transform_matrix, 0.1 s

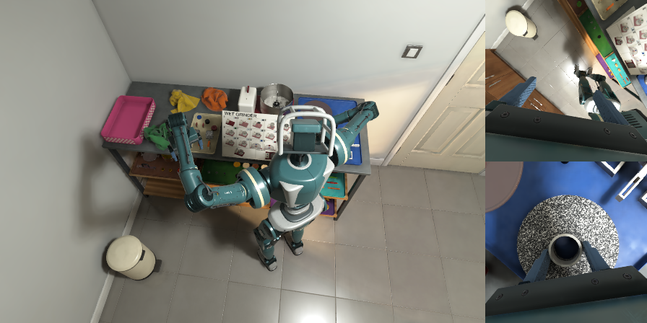R 310 -376 35, 9 -31 -95, -95 -30 1, 62. L 294 393 518, 0 0 -100, 0 -100 0, 110. Base. Camera -458 485 1578, 48 -22 -85, -48 -88 -4
right matrix: 0.285 -0.954 0.089 0.310 -0.904 -0.299 -0.306 -0.376 0.319 0.007 -0.948 0.035; gripper: 0.062
left matrix: 1.000 0.002 0.002 0.294 0.002 -1.000 0.000 0.393 0.002 0.000 -1.000 0.518; gripper: 0.110
base: 0.000 0.000 0.000

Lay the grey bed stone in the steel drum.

right matrix: 0.285 -0.954 0.090 0.311 -0.904 -0.299 -0.305 -0.376 0.318 0.005 -0.948 0.035; gripper: 0.048
